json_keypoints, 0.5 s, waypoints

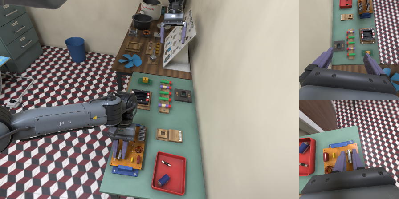R 269 -330 52, -5 -56 -83, -100 8 0, 22. L 469 172 275, 3 -57 -82, -94 26 -22, 94. Base. Camera 331 -593 661, 6 68 -74, 100 2 10
{"right": {"points": [274.9, -262.2, 150.8, 290.0, -331.3, 51.6, 247.9, -327.8, 51.8]}, "left": {"points": [464.9, 240.2, 373.7, 415.4, 187.0, 262.5, 522.5, 157.0, 287.5]}, "base": [0.0, 0.0, 0.000]}

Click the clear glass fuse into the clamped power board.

{"right": {"points": [270.7, -262.0, 179.6, 285.8, -331.0, 80.3, 243.7, -327.5, 80.5]}, "left": {"points": [464.8, 240.2, 373.5, 415.2, 186.9, 262.3, 522.3, 157.0, 287.3]}}
